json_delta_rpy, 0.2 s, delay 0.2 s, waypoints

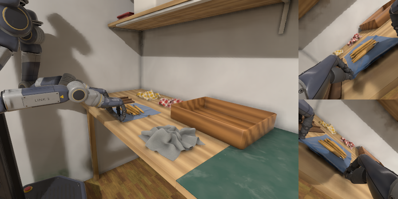R 425 -197 787, 35 9 -93, 91 21 36, 0, tips 12 43 125, 21 47 125, 4 51 126, -13 47 122, -28 49 109. L 407 12 787, 37 1 -93, -93 -4 -37, 0, tips 14 -40 126, 24 -48 125, 8 -53 126, -10 -43 56, -22 -42 51. Base. Camera 226 -893 1070, 44 86 -27, 89 -46 1

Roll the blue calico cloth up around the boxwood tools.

{"right": {"position": {"x": -4.4, "y": -0.5, "z": -5.3}, "rotation": {"roll": -2.8, "pitch": 11.0, "yaw": -0.2}, "grip": 0.01, "thumb": {"thumb_x": 4.5, "thumb_y": 19.1, "thumb_z": -7.6}, "index": {"index_x": -1.2, "index_y": -8.4, "index_z": -3.7}, "middle": {"middle_x": 0.4, "middle_y": -6.4, "middle_z": -3.4}, "ring": {"ring_x": 0.0, "ring_y": 0.3, "ring_z": 0.0}, "little": {"little_x": 0.0, "little_y": 0.2, "little_z": 0.0}}, "left": {"position": {"x": 1.5, "y": 0.0, "z": -5.4}, "rotation": {"roll": -0.3, "pitch": 11.6, "yaw": 0.0}, "thumb": {"thumb_x": 3.4, "thumb_y": -26.0, "thumb_z": -9.0}, "index": {"index_x": -3.3, "index_y": 9.5, "index_z": -4.1}, "middle": {"middle_x": -1.9, "middle_y": 10.0, "middle_z": -5.3}, "ring": {"ring_x": -0.1, "ring_y": -0.3, "ring_z": -0.2}, "little": {"little_x": 0.4, "little_y": 0.0, "little_z": -0.1}}}
